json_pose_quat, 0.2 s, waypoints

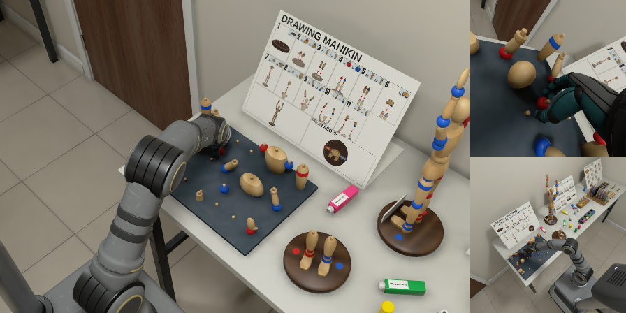R 535 210 824, 0 0 -100, 86 51 0, 34, tips 12 16 104, 20 63 106, 5 63 105. Base. Camera -96 -493 1885, 46 47 -76, 71 -70 -1
{"arm": {"position": [0.535, 0.210, 0.824], "rotation": [0.001, -0.497, -0.868, -0.001], "gripper": 0.034, "thumb": [0.012, 0.016, 0.104], "index": [0.020, 0.063, 0.106], "middle": [0.005, 0.063, 0.105]}, "base": [0.000, 0.000, 0.000]}

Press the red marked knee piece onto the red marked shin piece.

{"arm": {"gripper": 0.030, "thumb": [0.012, 0.019, 0.104], "index": [0.020, 0.058, 0.105], "middle": [0.005, 0.061, 0.105]}}
